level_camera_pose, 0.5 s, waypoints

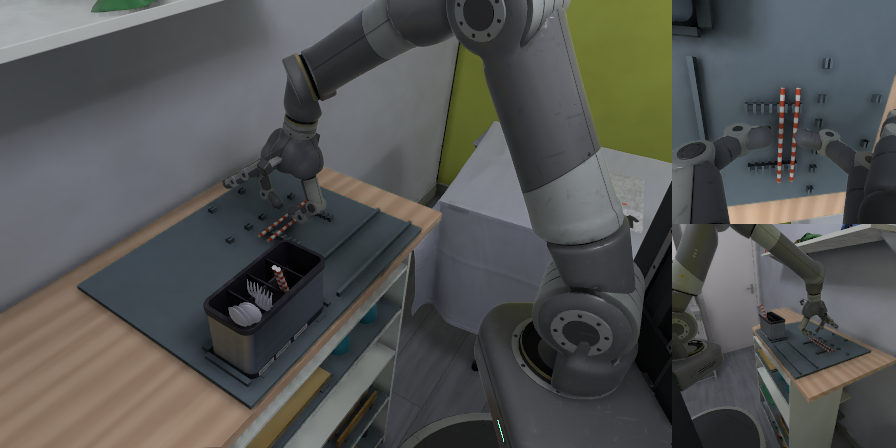R -89 608 846, -19 98 0, -80 -16 57, 23, tips 0 -24 158, 30 121 160, 0 22 160, -30 121 160. Base. Camera 681, 1 60 80, 100 -2 0
R478652462481598500420484557023t500500500i500500500m500500500r500500500 B500500500

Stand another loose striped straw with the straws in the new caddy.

R477658463486599510420483557023i500504496r500503497
